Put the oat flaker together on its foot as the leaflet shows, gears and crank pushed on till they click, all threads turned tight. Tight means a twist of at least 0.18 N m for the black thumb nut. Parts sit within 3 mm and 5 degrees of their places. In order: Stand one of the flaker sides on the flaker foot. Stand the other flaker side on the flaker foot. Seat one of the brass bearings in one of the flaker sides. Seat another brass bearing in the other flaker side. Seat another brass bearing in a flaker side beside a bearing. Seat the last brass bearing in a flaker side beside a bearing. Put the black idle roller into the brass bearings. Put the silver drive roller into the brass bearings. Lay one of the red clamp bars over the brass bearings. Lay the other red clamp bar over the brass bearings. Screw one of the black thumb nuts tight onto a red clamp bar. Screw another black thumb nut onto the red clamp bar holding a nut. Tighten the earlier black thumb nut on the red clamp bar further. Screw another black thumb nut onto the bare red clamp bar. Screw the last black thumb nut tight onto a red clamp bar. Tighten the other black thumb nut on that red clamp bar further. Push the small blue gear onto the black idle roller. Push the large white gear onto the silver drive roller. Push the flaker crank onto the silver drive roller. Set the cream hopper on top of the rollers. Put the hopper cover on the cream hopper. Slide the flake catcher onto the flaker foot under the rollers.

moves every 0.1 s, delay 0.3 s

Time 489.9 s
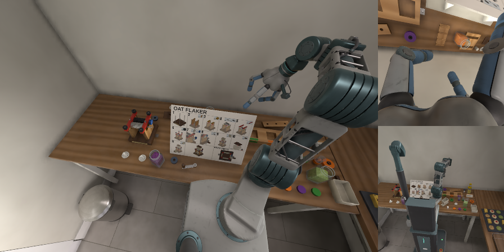C555 R584615379474594524428465560053t500464657i624500638m500536657r376500639e577547301 E510555

R527532463497489494500
R526533463497490494500
R526533463498490494500
R527532464498489494500
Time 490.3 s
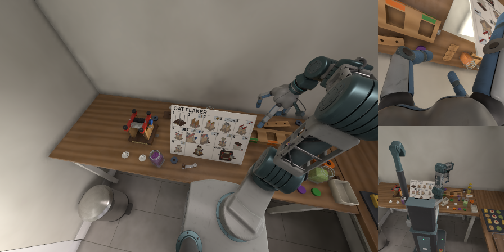C555 R597628364478596517417472549053t500464657i624500638m500536657r376500639e579546294 E510555

R527532464497489494500
R526532463497489494500
R526532463497489494500
R526532464498490494500
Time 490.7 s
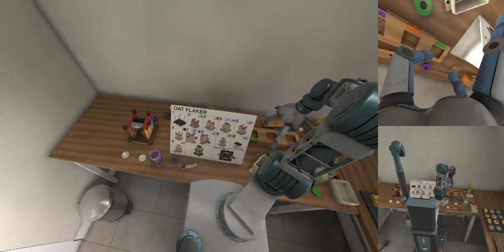C555 R608642348483598512409480536053t500464657i624500638m500536657r376500639e583546289 E510555

R526533464498490495500
R526533464497490495500
R526532464497489494500
R525531465498490494500
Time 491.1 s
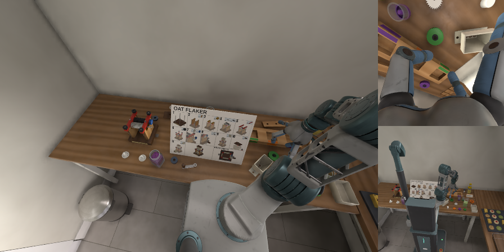C555 R620656332489599506403488521053t500464657i624500638m500536657r376500639e589546287 E510555

R523529468498491495500
R518524476499493496500
R512518485499495497500
R505511492
